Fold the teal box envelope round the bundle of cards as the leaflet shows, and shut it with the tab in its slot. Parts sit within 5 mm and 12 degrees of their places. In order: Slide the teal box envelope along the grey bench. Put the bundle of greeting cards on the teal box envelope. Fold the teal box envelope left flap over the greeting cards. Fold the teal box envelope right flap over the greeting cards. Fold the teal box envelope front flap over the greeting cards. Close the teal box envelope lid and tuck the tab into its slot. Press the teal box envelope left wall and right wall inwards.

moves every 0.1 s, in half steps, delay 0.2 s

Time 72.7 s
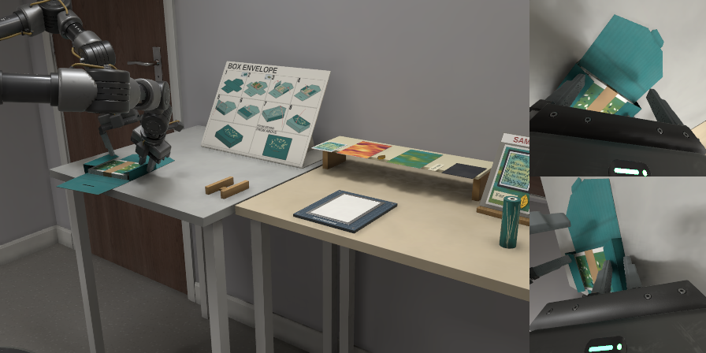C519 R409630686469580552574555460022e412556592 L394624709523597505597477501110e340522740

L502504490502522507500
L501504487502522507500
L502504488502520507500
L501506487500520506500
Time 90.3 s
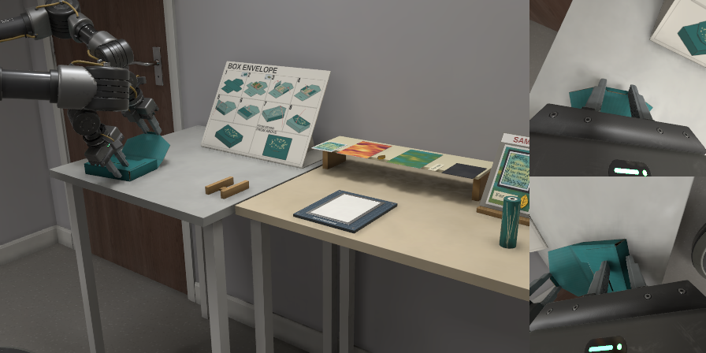C519 R394629675526584548460555427030e412555593 L408615727527583548588499452039e350524726

L500500500502500501500
hold
hold
hold
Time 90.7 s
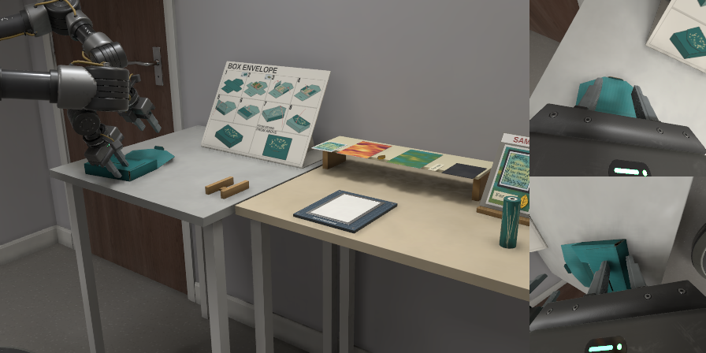C519 R394629675526584548460555427030e412555593 L407612726530579554588500452052e352522722

L507508509488500504500
L515514521477502508460
L524518533467502513460
L528520534463504513460
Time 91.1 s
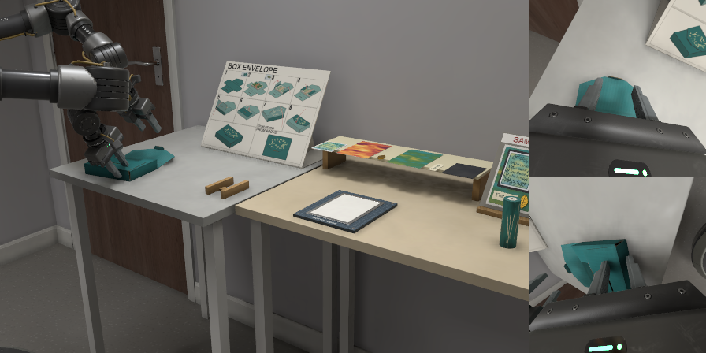C519 R394629675526584548460555427030e412555593 L407613726529580552588499452052e352522723

L527524530460504515460
L522528521461504513500
L517532513460502515500
L512536509460500515500
